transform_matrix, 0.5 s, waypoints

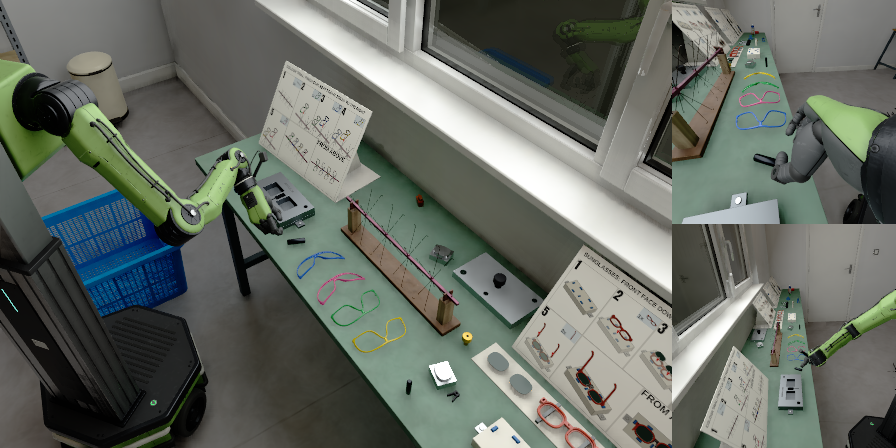R 287 -531 73, 23 -48 -85, -89 -45 1, 18, tips 17 24 106, 17 70 108, 6 43 74, -10 40 66. Base. Camera -706 -1080 1151, 67 26 -69, 33 -94 -3
matrix: 0.391 -0.891 0.229 0.287 -0.753 -0.453 -0.477 -0.531 0.529 0.014 -0.849 0.073; gripper: 0.018; thumb: 0.017 0.024 0.106; index: 0.017 0.070 0.108; middle: 0.006 0.043 0.074; ring: -0.010 0.040 0.066
base: 0.000 0.000 0.000

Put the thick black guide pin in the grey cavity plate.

matrix: 0.379 -0.895 0.234 0.289 -0.773 -0.445 -0.452 -0.531 0.509 -0.010 -0.861 0.039; index: 0.016 0.070 0.108
